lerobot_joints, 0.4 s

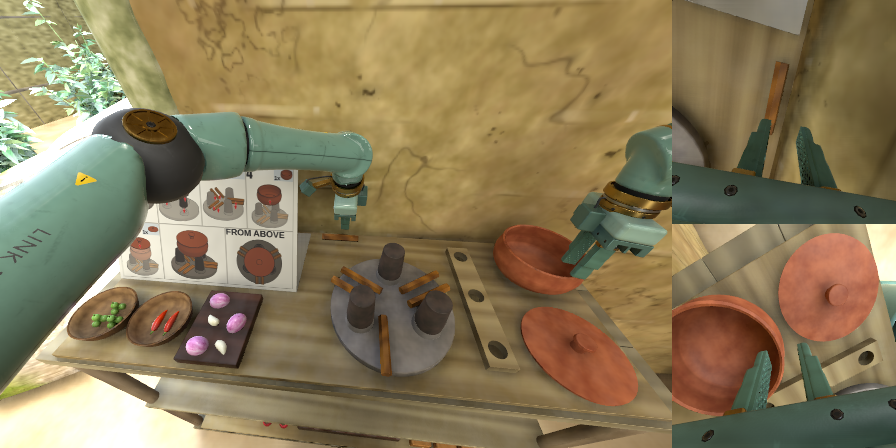R joints 122 64 -111 90 -113 111 -86, 504 -410 941, -11 3 -99, -96 27 11, 30. L joints 115 -1 -122 58 126 -73 165, 656 20 892, 26 1 -96, 96 -1 26, 29. Torso joints 241. Base. Head 5 41. Camera 192 7 1283, 75 6 -66, 8 -100 0
{"right_j1.pos": 121.5, "right_j2.pos": 63.7, "right_j3.pos": -111.4, "right_j4.pos": 90.1, "right_j5.pos": -113.5, "right_j6.pos": 111.0, "right_j7.pos": -86.1, "right_grip.pos": 27, "left_j1.pos": 115.1, "left_j2.pos": -0.8, "left_j3.pos": -122.4, "left_j4.pos": 57.9, "left_j5.pos": 126.4, "left_j6.pos": -73.2, "left_j7.pos": 165.4, "left_grip.pos": 26, "t1.pos": 241.4, "forward.pos": 0.0, "left.pos": 0.0, "turn_left.pos": 0.0, "pan.pos": 4.7, "tilt.pos": 41.3}

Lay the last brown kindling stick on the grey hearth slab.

{"right_j1.pos": 121.6, "right_j2.pos": 63.7, "right_j3.pos": -111.4, "right_j4.pos": 90.2, "right_j5.pos": -113.5, "right_j6.pos": 111.0, "right_j7.pos": -86.1, "right_grip.pos": 27, "left_j1.pos": 110.3, "left_j2.pos": -1.5, "left_j3.pos": -123.8, "left_j4.pos": 56.7, "left_j5.pos": 121.8, "left_j6.pos": -68.8, "left_j7.pos": 165.3, "left_grip.pos": 26, "t1.pos": 241.3, "forward.pos": 0.0, "left.pos": 0.0, "turn_left.pos": 0.0, "pan.pos": 4.7, "tilt.pos": 41.3}
